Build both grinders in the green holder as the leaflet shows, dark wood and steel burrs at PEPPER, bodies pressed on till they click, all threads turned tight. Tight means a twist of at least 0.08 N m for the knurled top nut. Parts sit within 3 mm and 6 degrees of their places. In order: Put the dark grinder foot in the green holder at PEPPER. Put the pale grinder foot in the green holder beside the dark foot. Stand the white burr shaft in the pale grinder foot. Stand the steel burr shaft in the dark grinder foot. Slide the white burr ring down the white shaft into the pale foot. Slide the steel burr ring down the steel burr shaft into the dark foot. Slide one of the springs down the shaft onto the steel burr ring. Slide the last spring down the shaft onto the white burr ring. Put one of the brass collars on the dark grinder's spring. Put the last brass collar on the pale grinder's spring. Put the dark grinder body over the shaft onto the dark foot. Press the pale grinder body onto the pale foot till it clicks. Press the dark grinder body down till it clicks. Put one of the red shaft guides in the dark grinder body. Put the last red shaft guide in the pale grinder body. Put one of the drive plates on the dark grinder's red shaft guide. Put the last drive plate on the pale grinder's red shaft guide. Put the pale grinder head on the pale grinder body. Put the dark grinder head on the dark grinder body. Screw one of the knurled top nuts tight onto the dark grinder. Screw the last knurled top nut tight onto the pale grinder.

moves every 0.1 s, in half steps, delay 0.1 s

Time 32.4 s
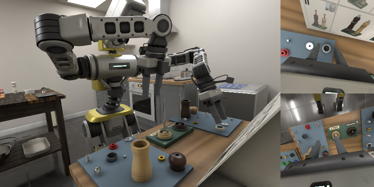C511 R505528373486598516575500567046e441479352 L577559389528591468425500434046e582490473

R445554460509500508500
R437562456509500508500
R437564456509500508500
R437562456509500508500
R436562454509500508500e454528490
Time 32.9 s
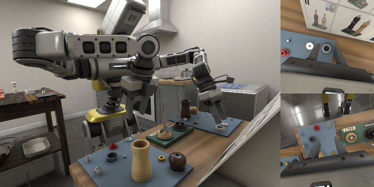C511 R489543362479595524575500566046e427489347 L578559389528591468425500434046e582490473

R437562456509500508500
R440558458509500508500
R453544468505500507500
R470530480503500506500
R485514489
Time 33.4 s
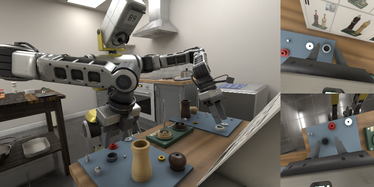C511 R474558352472591531575500566046e418496346 L578559389528591468425500434046e582490473

R496504496
hold
hold
hold
L499518499
L497534497
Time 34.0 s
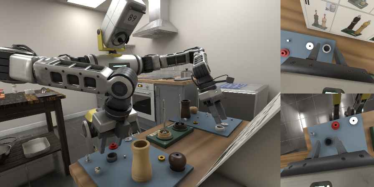C511 R472559351472591531575500566046e418496346 L578559389528591468425500434046e582491473

L497532497
L499522499e500502494
L499510501
hold
hold
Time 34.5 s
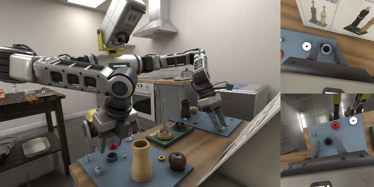C511 R473559351472591531575500566046e418496346 L577566389528591468425500434046e582492471

L500500500500500500481
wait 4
L500500500500500500494
hold
hold
L499478499
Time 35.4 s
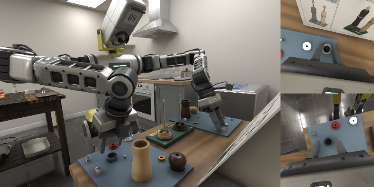C511 R473559351472591531575500566046e418496346 L577565389528591468425500434032e582492471

L491456498
L473440494
L450436489
L432438486
L423440483e483460460
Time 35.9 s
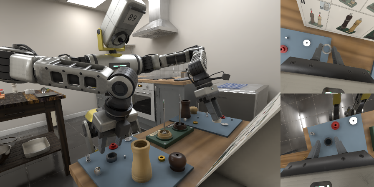C511 R473559351472591531575500566046e418496346 L569552387528590468425499434032e581486469

L420442483
L419444482
L416446482
L416448482
L414450481
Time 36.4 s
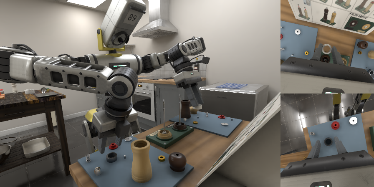C511 R473559351472591531575500566046e418496346 L547536383528591468425500434032e574475455

L414452481e454458447
L413458482
L416466482
L433482487
L454496490
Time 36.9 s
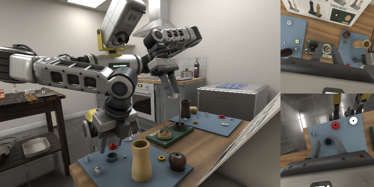C511 R472559351472591531575500566046e418496346 L523525378528591468425500434032e561467442

L477502495
hold
hold
hold
hold
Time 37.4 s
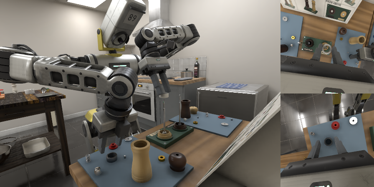C511 R473559351472591531575500566046e418496346 L519525377528591468425500434032e559467440

R500516500 L500514500
R500532500 L501532499
R500532500 L500556497
R500522500 L500576500
R500512500 L499586501
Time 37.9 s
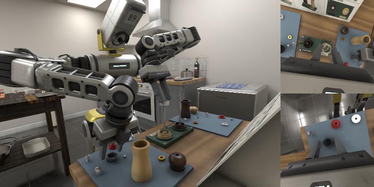C511 R473565351472591531575500566046e419498346 L519534377528591468425500434032e560470438

R500504500500500500481 L500588500
L500584500
L499572501e497534483
L499550501e497522489
L500530500e495510493
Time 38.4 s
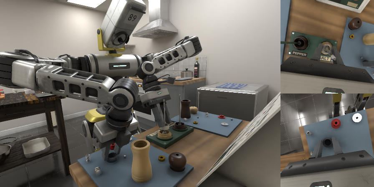C511 R473566351472591531575500566031e419499345 L519557377528591468425500434032e560482432

R500500500500500500494 L500520500e497510494
L500514500
L500510500
L500504500500500500514
hold
